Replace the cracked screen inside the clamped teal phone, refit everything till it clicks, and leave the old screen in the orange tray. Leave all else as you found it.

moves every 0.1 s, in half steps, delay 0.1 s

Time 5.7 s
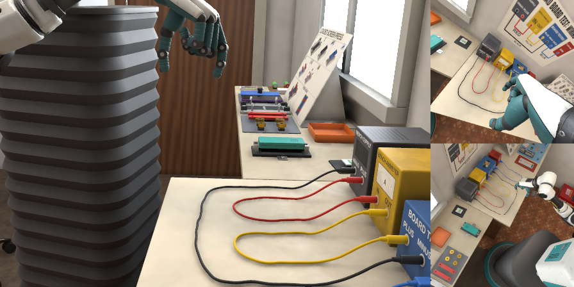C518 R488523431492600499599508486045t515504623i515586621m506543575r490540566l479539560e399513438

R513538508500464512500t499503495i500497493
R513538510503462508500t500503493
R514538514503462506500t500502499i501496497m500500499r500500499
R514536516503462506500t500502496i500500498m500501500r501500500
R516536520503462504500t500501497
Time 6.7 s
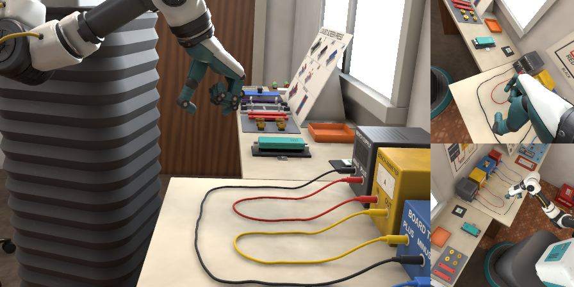C518 R495544438484599496585515551034t515513610i515580610m506544575r490540566l479539560e413519448

R518534531509462493500
R520532533509464491500
R518532534509468491500
R516530532507472491500
R515522526507476491500
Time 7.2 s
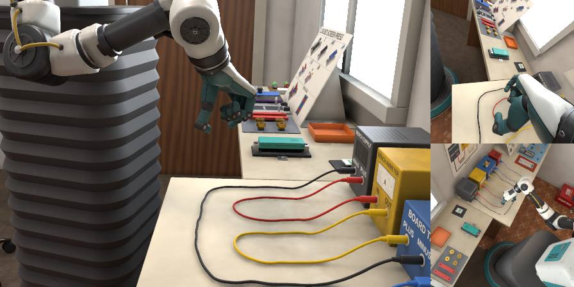C518 R500553446492600500565505576033t515513610i515580611m506543574r490540566l479539560e419521454

R510514519505482493500
R505508511502490496500
hold
R501498504
hold
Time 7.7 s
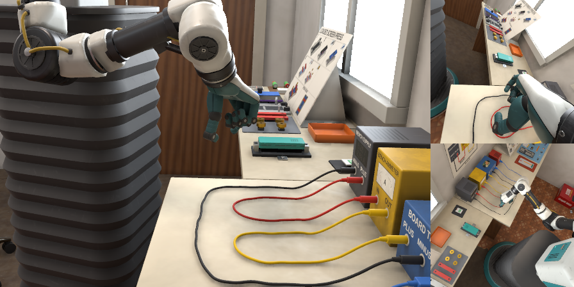C518 R502557449496600503556500583033t515513610i515580611m506543574r490540566l479539560e422521457

hold
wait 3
R500494504
hold
hold
hold
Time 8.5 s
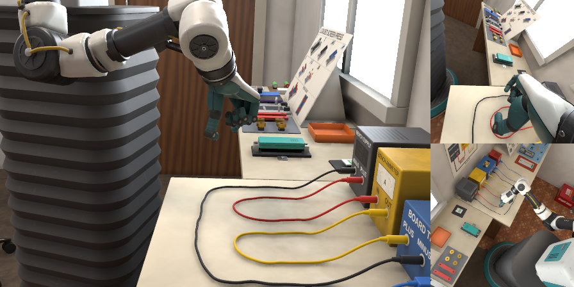C518 R502556449496600503557500582033t515513610i515580611m506543574r490540566l479539560e422521457

B500500502
B501501511
B503503524
B505506539
B507508552
B508509562
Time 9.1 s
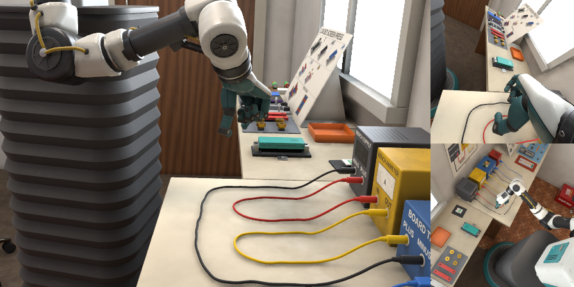C518 R510556457496600502549500587033t515513610i515580611m506543574r490540566l479539560e428522458

R502498502 B508510569
B509511575
B509511577
B509511576
B508510571
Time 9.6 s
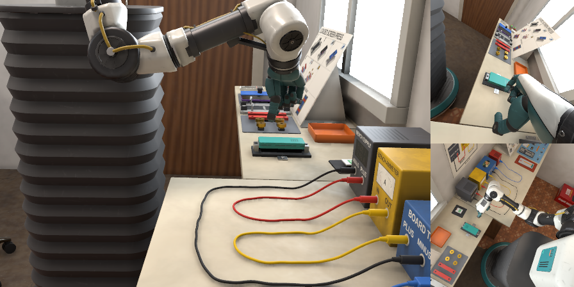C518 R531556487495600501525500597033t515513610i515580611m506543574r490540566l479539560e451522466

B507509564
B506508554
B505506542
B504504527
B502501513
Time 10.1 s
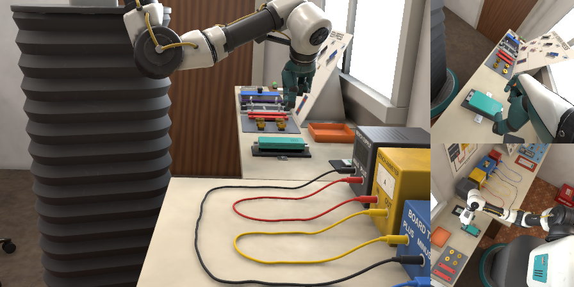C518 R542556513495600500506500600033t515513610i515580611m506543574r490540566l479539560e468521478

hold
hold
hold
hold
hold
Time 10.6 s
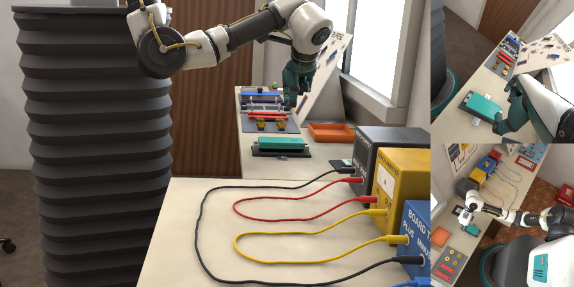C518 R542556514495600500505500600033t515513610i515580611m506543574r490540566l479539560e470521479

hold
hold
hold
R496520501500500502500
R494542501499498506500
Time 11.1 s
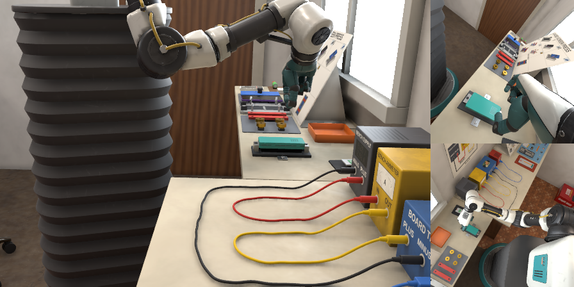C518 R542556515495600500505500600033t515513610i515580611m506543574r490540566l479539560e470521479

R492556503501498508500
R494556503501498506500
R494560501501498508500
R494558501499498508500
R494550501499498506500
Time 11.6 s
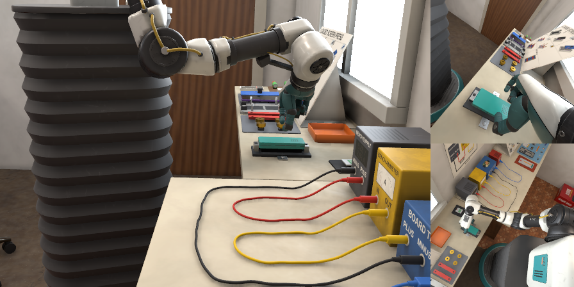C518 R540572515488599501503500600033t515513610i515580611m506543574r490540566l479539560e470522482

R494538501500500504500
R496526501
R498516502500500500500
R498506502
hold
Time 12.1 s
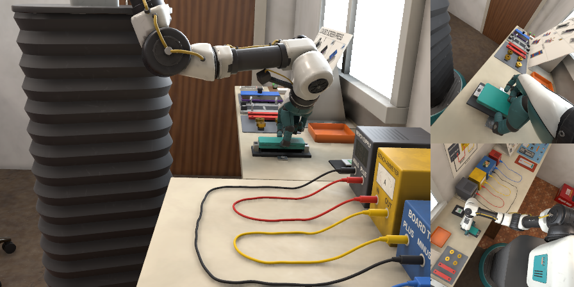C518 R539580515485599501502500600033t515513610i515580611m506543574r490540566l479539560e471522485

hold
hold
Rt501505497i501495497
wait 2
Rt500499500i500502500
Rt500503500i500497499m500500499r500501499l500500499
Rt500508499i501492498m500500497r500500497l500500497
Rt501512498i502489497l501500497
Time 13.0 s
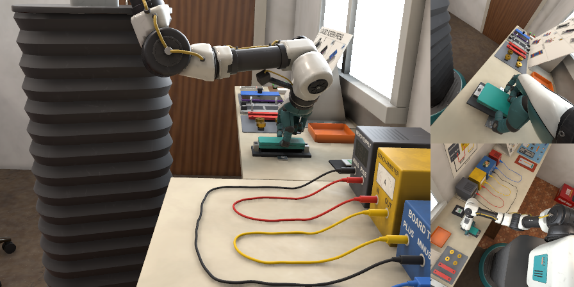C518 R539580515485599501502500600029t516516607i516577608m506543574r490540566l479539559e471522485

Rm500500497r500500497
Rt501514496i502488496m500500497r500500497l501501498
Rm500500497l501501498
R498496502m500500497r500500497l500500498
R498492502m500500497r500500497l500500498
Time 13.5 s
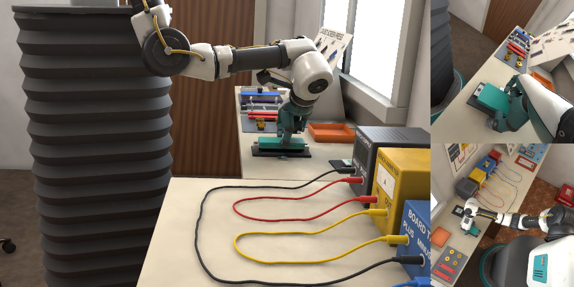C518 R539580515485599501502500600026t516518607i517575608m506543569r490540561l479540555e471522485

R500488502
R500484502m500500497r500501497l500501498
R500478504
R498476502
R498472502m500501498r500501499l500501499
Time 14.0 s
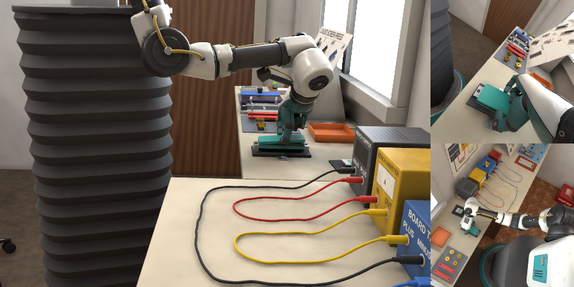C518 R539578515485599500502500600026t516518608i517575608m506543565r490541557l478541552e471522484

R500468502
R502474502
R498486502m500501499r500501499l500500499
hold
hold
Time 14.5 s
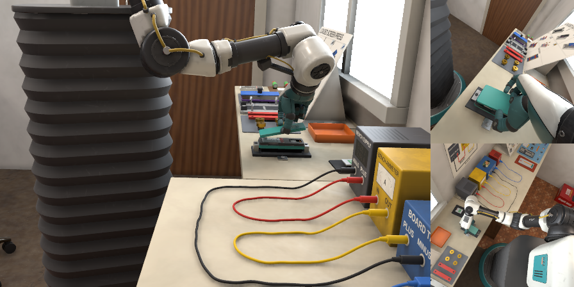C518 R539572515485599501502500600027t516519607i517576608m506545563r490542556l478542551e471522483

hold
R500498472
R500496437
R500498407498500500500t500512496i501489496r499501500
R499496397
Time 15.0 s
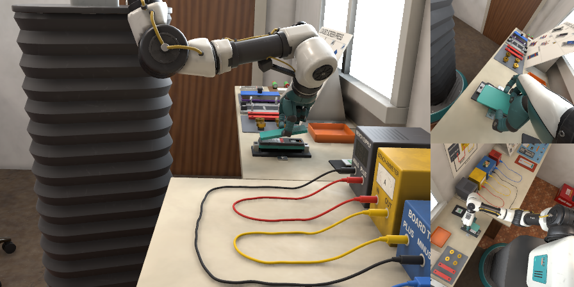C518 R539572507485599500502500600027t516519607i517576608m506545563r490542556l478541551e471521477

R497498393498498500500t500511496
R497498393
R498502403
R499510415498500502500
R499526443
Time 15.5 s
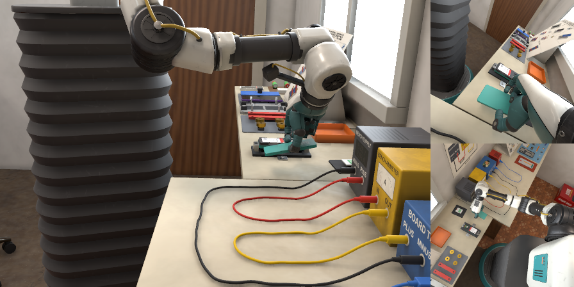C518 R539573480485599499501501600027t516519607i516576608m506545563r490543556l478542551e471513457

R500538468
R500542488
R500536498
R498528502
R498522502
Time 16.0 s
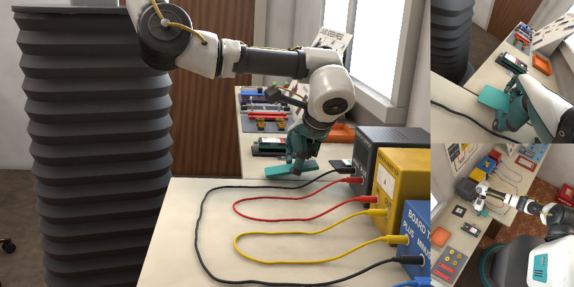C518 R539583473484599499501502600027t517519607i516576608m506545563r490543556l478542551e474512457

R498516502
R500514502
hold
hold
R498498502
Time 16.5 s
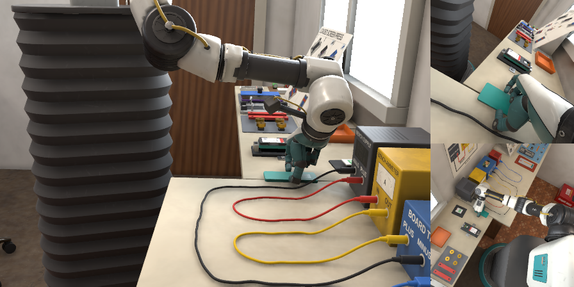C518 R539587473484599498501502600027t517519607i516576608m506545563r490543556l478542551e476513460

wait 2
Rt500505499i501495499
Rt500499500i500499500
Rt499498501i500502500
Rt499496503i499505503
Rt498494506i499506506m500499503r500499502l500499501
Rt499494504i499506506m500499506r500500504l501498505
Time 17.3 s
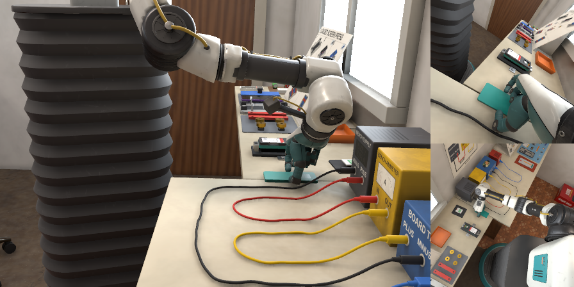C518 R539587473484599498501502600030t516517608i516578608m506545563r490543556l478542551e475513460

Rt498495503r500499504l501499504
Rt498495502i499505503m500500506r500498506l501498504
R498492502500500500500t498495502i499506503m500500506r500498505l501499504
R498470502t499495502r500499504
R499450506t501498501i500505502l500501503
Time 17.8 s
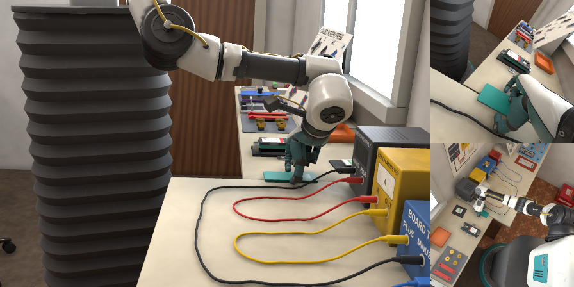C518 R539586473485599498501502600037t514511613i515582614m506544571r490540563l479539556e475512460

R499442512t501501499i500499499r500500502l500500501
R498452534t501502499l500500501
R498468560502500498500i500497498
R501484587502500496500t500501500
R500494599502500496500m500500501
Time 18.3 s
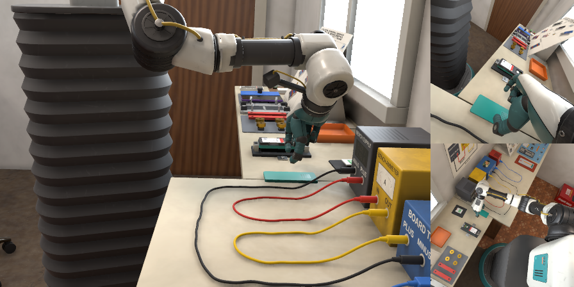C518 R539575479486599499501501600038t515510613i515583614m506544574r490540566l478539559e471513457

R501496603502498496500
R501496603504498497500
R502496595502500496500
R501498585502500496500
R500498564502500496500
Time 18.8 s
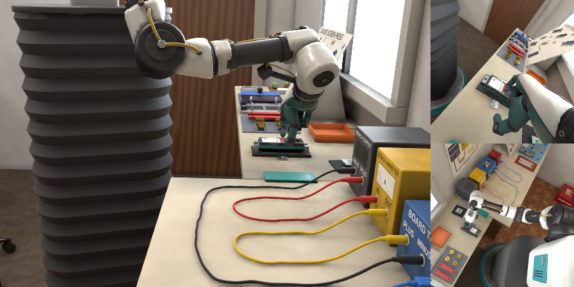C518 R540574505489599501501499600037t515511613i515583614m506544574r490540566l478539559e470520474

R499498542
R499496526
hold
hold
hold
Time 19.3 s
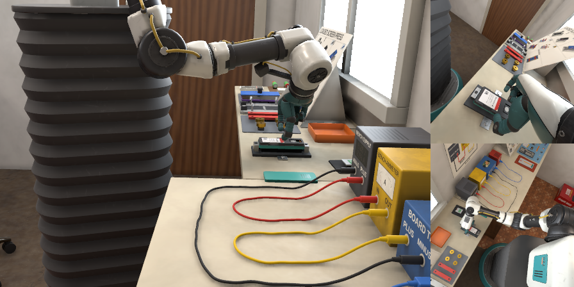C518 R540574515490599502501498600037t515511613i515583614m506544574r490540566l478539559e470522482

R500516500
R500534500
R500534502
R500522502
hold
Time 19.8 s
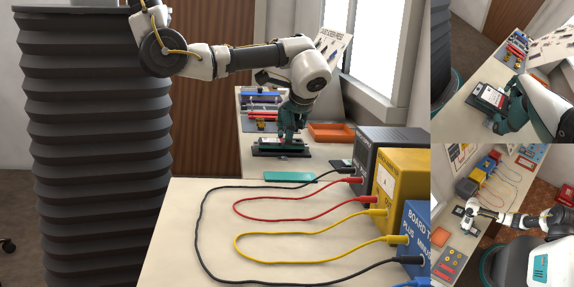C518 R540580515490599502501498600037t515511613i515583614m506544574r490540566l478539559e470522484

R498502502
hold
hold
R498498502500498500500t501505494i501495494
hold
Ri501496495
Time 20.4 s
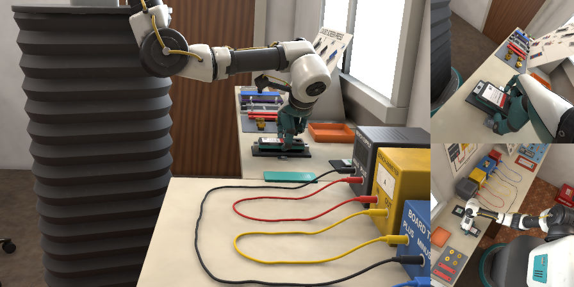C518 R540581515490599502500498600033t515514610i515579611m506544574r490540566l478539559e470522484

Rt501503497i501496498
Rt501504499
Rt501505499i501495500
Rt500503499i500497499
Rt499504499i500496499m500500498r500500499l501500499
Rt500505499m500500497r500500498l501501498
Ri501495499r500500497
R498496504t500505499m500499498
R498494504t500506499i501494499m500500498l500500499
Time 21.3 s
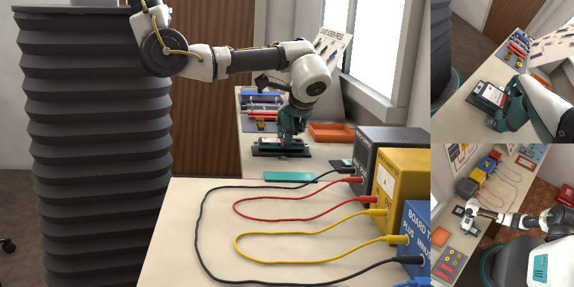C518 R540581515490599502500498600027t517518607i516575607m506544572r490540564l479540558e471522484

R498492504
R498490502t500508498i501493498m500500498r500501498l500500499
R498490502t500509497i501492497l500500499
R500490502
R500488504t501510497i502490496m500500499r500500499l500500499
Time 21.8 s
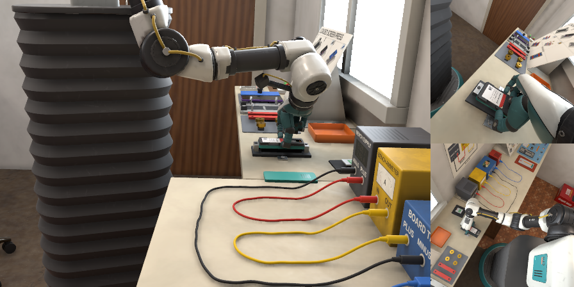C518 R540581515490599502500498600027t516518607i516575608m506544569r490541562l479540556e470522484

hold
Rt501511497i502489496m500500499r500500499l501501499
Rt500510497i501490497
R498500500t500511497m500500499
R498498498i501490496r500500499l500500499
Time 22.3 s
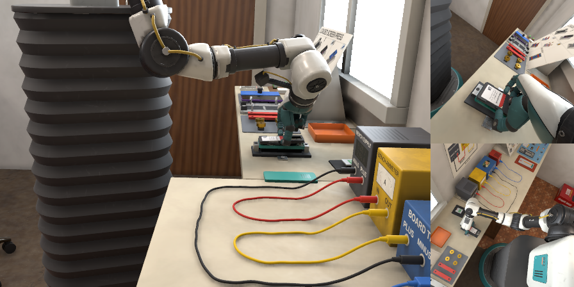C518 R540579515490599502500498600025t517518607i517574608m506544568r490541561l479540555e470522484

R498496500t501512496i502489496
R498492502
R498492502t501514496i502489497m500500499r500501499
R498486502t500514495i502488496l500500499
R498476500
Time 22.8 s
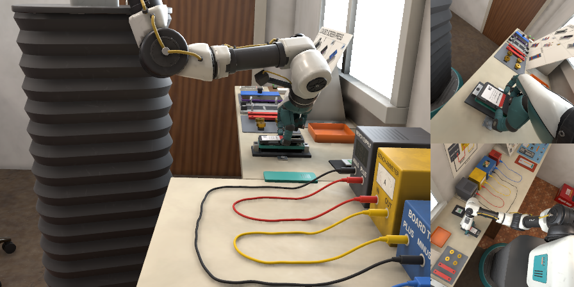C518 R540579515490599502500498600025t517519607i517574607m506544567r490541560l478540554e470522484

R500468500t501515495i502487496m500501499r500500499
R500468502t501516494i502486495r500500499
R500476502
Rt500517494i502485495m500500499r500501499l501501499
hold
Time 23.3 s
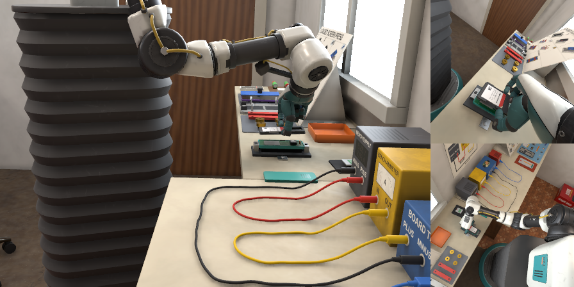C518 R540573515490599502500498600025t517519608i517574607m506545566r490542558l478540553e470522482

Rt501518493i503484494m500500499
hold
R499496506t502519492i503483493m500500499r500500499l500500499
R498496530t501517494i502485495m500500498r500500498
R499496558t501515495i502486496
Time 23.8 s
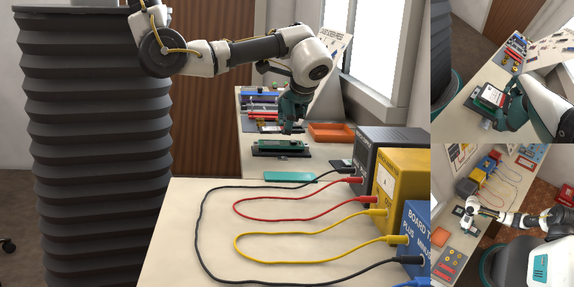C518 R540573515490599502500498600025t517519608i517574607m506545565r490543558l479541552e470522482

R499496587498500500500t500513495i502488496
R499498601
R501508589498500500500t500512495i501489497
R500522563t500511496i501490497l500501500
R499538536498502500500
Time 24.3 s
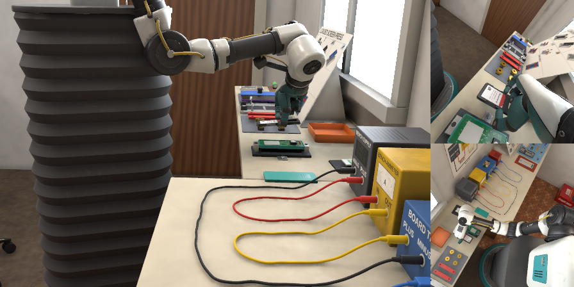C518 R541573535490599501500499600025t517519607i517574608m506545563r490543556l479541551e471523501

R498548520
R497546508t500510497
R498536504
R500524502
R500516502
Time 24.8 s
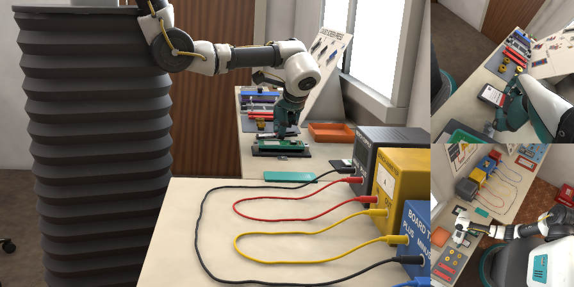C518 R541585540490599501501499600025t517520607i516574608m506545563r490543556l478542551e472522506

R498508502
hold
hold
Rt500505499i501495499
Rt500501500i500499500
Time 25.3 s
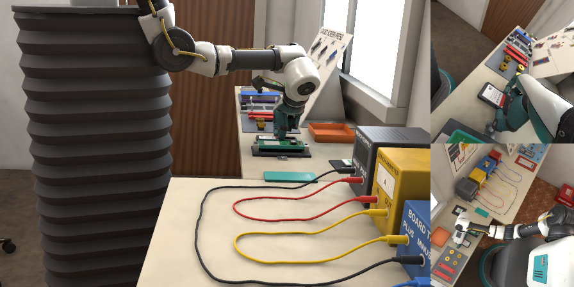C518 R541587540490600501501499600025t517519607i516574607m506545563r490543556l478542551e473522506

Rt499498500i500502500
Rt499496502i499505500
Rt499492507i499508507m500499503r500499502l500499501
Rt499492507i499507508m500500506r500497503l501498505
R498500500t496493507i499506507m500500506r500498506l500499503
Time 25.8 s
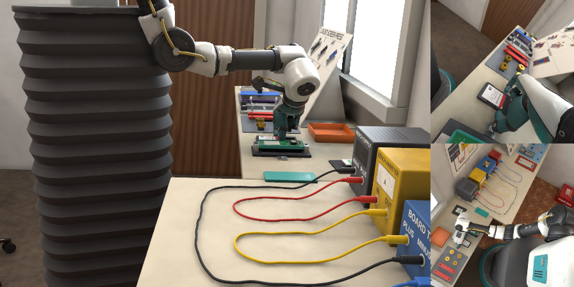C518 R541587540490600501501499600031t517516610i515580611m506544564r490542557l478542552e473522506

Rt498492504m500500506r500499504l501498506
Rt497491503m500500505r500500503
Rt497489503i500504502m500499504r500500502
R497498496t497488502m500500503r500500502l500500502
R497474496t496488502r500500502
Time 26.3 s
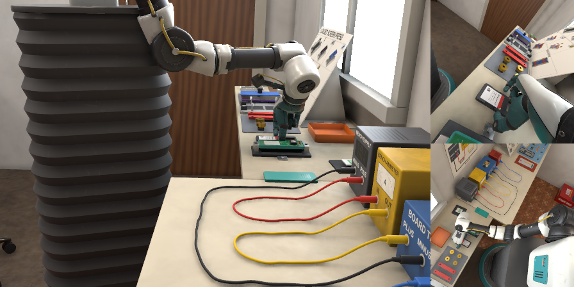C518 R541585540491600501501499600035t515514614i515583616m506544573r490540563l479539558e473522506

R499454492t497491501i500501500r500500502
R504442484502500498500t501501500i500499499r500500502
R507456459500500496500t503505499i500498499
R513476425499500492500t503506499
R517490409499502490500
